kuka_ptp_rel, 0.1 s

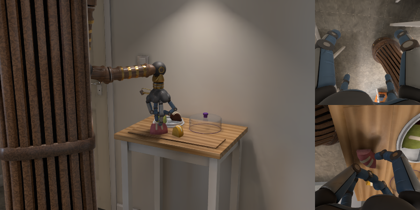R joints -47 16 131 103 -12 -92 13, 215 -606 82, 0 0 -100, -14 -99 0, 0, tips 0 27 140, 43 0 179, 0 35 125, -42 0 179. L joints -80 46 85 97 -46 -98 78, 587 -20 269, 0 0 -100, 0 -100 0, 195, tips 0 110 179, 110 0 179, 0 -110 179, -110 0 179. Torso joints 711. Camera -1621 79 670, 91 -34 -25, -35 -94 0

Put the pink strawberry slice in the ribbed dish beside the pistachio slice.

R: PTP_REL {A1 1.27, A2 0.41, A3 -0.42, A4 -1.18, A5 -0.38, A6 1.33, A7 -0.61}
R: GRIP(0.1)
R: SET_thumb({thumb_x 0.0, thumb_y 0.0, thumb_z -1.0})
L: PTP_REL {A1 -0.02, A2 0.03, A3 -0.03, A4 0.11, A5 -0.04, A6 -0.09, A7 -0.05}
SET_torso({t1 -0.9})
